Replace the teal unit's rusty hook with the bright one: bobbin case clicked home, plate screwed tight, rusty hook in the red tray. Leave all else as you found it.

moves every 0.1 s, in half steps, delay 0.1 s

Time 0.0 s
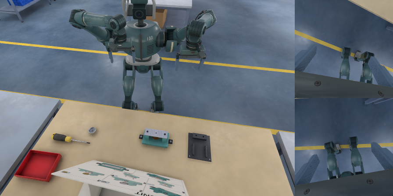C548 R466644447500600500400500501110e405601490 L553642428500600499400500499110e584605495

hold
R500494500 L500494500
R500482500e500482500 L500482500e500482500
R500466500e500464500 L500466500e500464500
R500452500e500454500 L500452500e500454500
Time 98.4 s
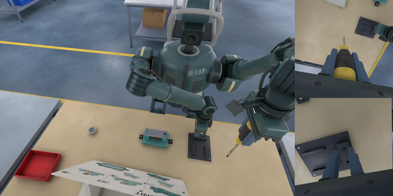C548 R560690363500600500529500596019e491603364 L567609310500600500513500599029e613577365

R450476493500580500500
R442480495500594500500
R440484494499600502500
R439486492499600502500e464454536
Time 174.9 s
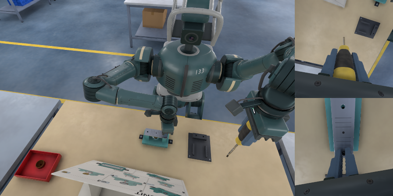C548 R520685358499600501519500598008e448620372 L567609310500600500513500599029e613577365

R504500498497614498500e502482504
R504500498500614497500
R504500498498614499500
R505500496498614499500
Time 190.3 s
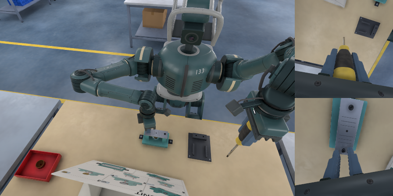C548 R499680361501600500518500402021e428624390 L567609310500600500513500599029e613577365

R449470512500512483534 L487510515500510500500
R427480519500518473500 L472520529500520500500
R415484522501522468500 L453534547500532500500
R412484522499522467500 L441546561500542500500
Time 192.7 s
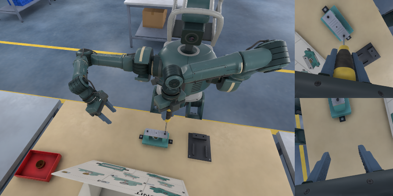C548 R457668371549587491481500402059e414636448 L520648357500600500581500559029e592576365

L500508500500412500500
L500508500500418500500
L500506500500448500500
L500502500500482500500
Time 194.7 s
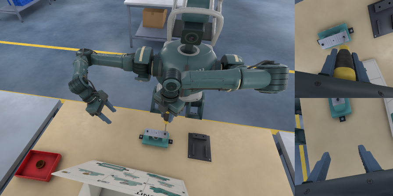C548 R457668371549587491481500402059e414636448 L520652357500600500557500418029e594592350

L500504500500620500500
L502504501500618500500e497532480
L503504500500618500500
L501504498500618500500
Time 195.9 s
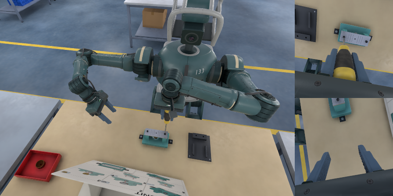C548 R457668371549587491481500402059e414636448 L520652357500600501409499542029e592612340

L498504499497610500500
L498504499498570499500
L500504497500526500500
hold
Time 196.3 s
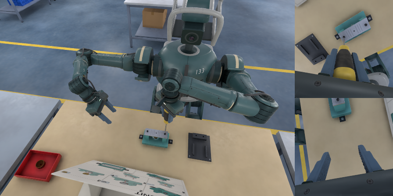C548 R457668371549587491481500402059e414636448 L520652357500600501442500582029e591613340

hold
L500496500498454499500
L499490502498406499500e506466512
L500490503498386499500
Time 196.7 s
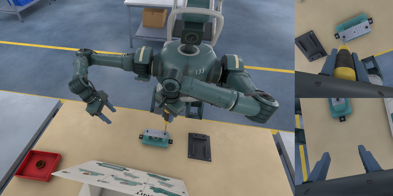C548 R457668371549587491481500402059e414636448 L520651357500600500419500559029e592610341

L500496503498384499500
L500500500500384500500
L498500499500386500500
L498498499500386500500e507464515
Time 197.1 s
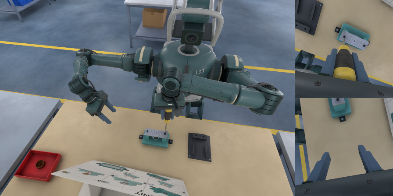C548 R457668371549587491481500402059e414636448 L520651357500600500402500479029e593604343

L499498502498384499500
L500498500498386499500
L500500500500386500500
L498500499499384502500
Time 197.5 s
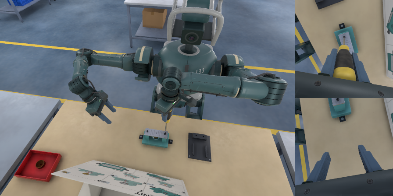C548 R457668371549587491481500402059e414636448 L520650357500600500452500413029e594597347

L500500500498384499500e503462527
L500500500498384499500
L500498500500384500500
L500498500500384500500
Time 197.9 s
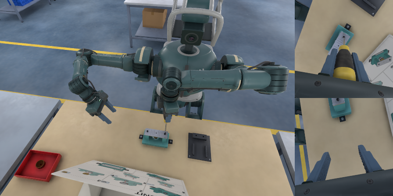C548 R457668371549587491481500402059e414636448 L520650357500600500534500406029e594589352

L500500500500386500500e496460532
L498500499498386499500
L500498500498384499500
L500500500500382500500
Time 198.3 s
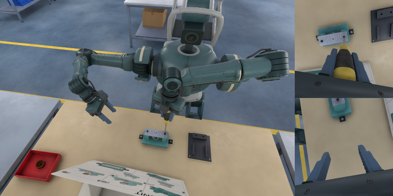C548 R457668371549587491481500402059e414636448 L520650357500600500593500464029e593581359

L500500500500386500500
L501500498498386499500e486466547
L501500498498384499500
L500502500498384499500
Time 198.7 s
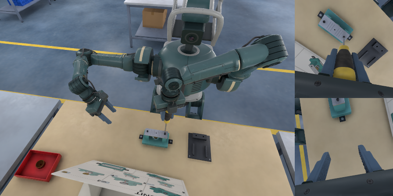C548 R457668371549587491481500402059e414636448 L520650357500600500589500546029e591574369

L500502500500392500500
L500500500500432500500
hold
L500500500500496500500
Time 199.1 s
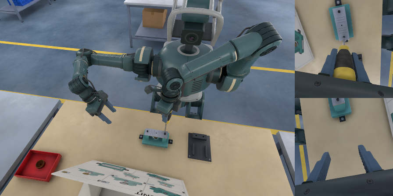C548 R457668371549587491481500402059e414636448 L520651357500600500555500584029e588571374

hold
hold
L500506500500520500500
L500510500500544500500
L500508500502578501500
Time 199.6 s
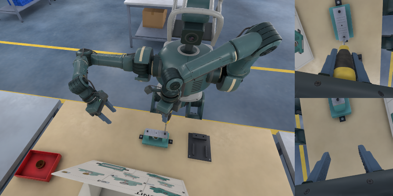C548 R457668371549587491481500402059e414636448 L520651357500600500563500578029e589572373

L500508500502606501500e516528455
L500506500502620501500e515532452
L500506500502622501500
L500506500502622501500
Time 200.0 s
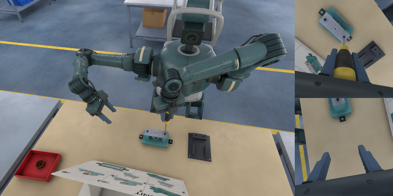C548 R457668371549587490481500402059e414636448 L520652357500600499599500513029e592578363

L500506500502622501500
L500506500502624501500
L500506500502622501500e506538465
L502506501502624501500
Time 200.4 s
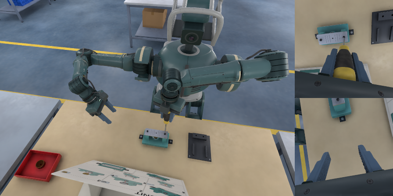C548 R457668371549587491481500402059e414636448 L520652357500600500572500431029e594586354

L502504501502622501500
L502504501501622498500
L502504501501622498500e496538475
L502504501500624500500
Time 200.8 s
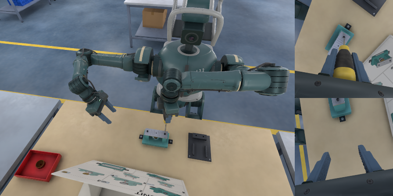C548 R457668371549587491481500402059e414636448 L520652357500600500492500400029e594595348

L503504500500624500500
L503504500501624498500e495536479
L501504498501622498500
L503504500500622500500
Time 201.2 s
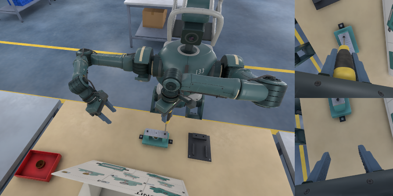C548 R457668371549587491481500402059e414636448 L520652357500600500417500444029e594602344

L503504500500622500500
L501504498500622500500e494530488
L501504498501622498500
L501504498500624500500
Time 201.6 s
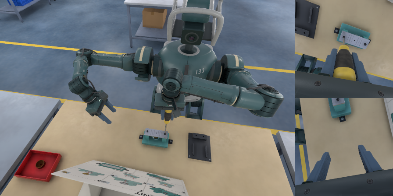C548 R457668371549587491481500402059e414636448 L520652357499600500405499530029e593609341

L501504498500606500500
L500498500500524500500
L500492500498438499500e503474510
L500490500498394499500e505462514
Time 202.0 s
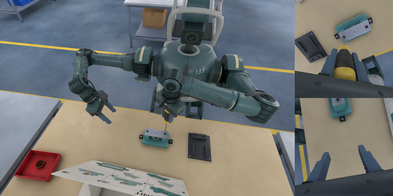C548 R457668371549587491481500402059e414636448 L520652357500600500425499566029e592610341

L500494500498388499500e505466514
L499498502500386500500
L499500502500384500500
L500498500500384500500
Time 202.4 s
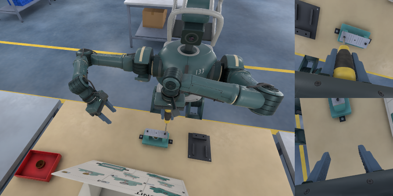C548 R457668371549587491481500402059e414636448 L520651357500600500401500489029e593604343

L500498500500386500500e505466516
L500500500500384500500
L498500499500384500500
L498500499500384500500e502464521
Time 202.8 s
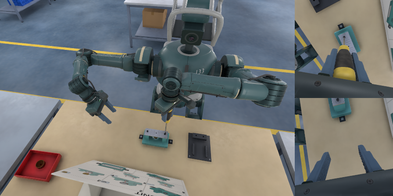C548 R457668371549587491481500402059e414636448 L520651357500600500442500418029e594597347

L500498500498386499500
L500498500498384499500
L500500500500384500500
L498500499500386500500e498462530
